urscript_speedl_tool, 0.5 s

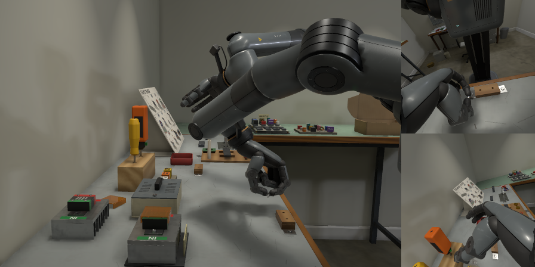R -40 69 1081, -82 58 5, 6 0 100, 80, tips 16 -1 124, 28 95 125, 6 95 125, -17 95 121. L 158 266 796, -1 94 -34, -96 -10 -25, 0, tips 17 -36 107, 25 -54 109, 6 -44 69, -13 -41 61. Base. Camera 1160, 0 15 99, 100 -1 0

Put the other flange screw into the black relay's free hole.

speedl(in_tool([0.000, 0.000, 0.000, 0.00, 0.00, 0.00]), a=5) # right
rq_move(43) # right
set_thumb([0.000, 0.000, 0.000]) # right
set_index([0.000, 0.000, 0.000]) # right
set_middle([0.000, 0.000, 0.000]) # right
set_ring([0.000, 0.000, 0.000]) # right
speedl(in_tool([0.053, -0.004, 0.014, -0.14, -0.02, 1.11]), a=5) # left
rq_move(255) # left
set_thumb([0.000, 0.000, 0.000]) # left
set_index([0.000, 0.000, 0.000]) # left
set_middle([0.000, 0.000, 0.000]) # left
set_ring([0.000, 0.000, 0.000]) # left
set_base([0.000, 0.000, 0.000])
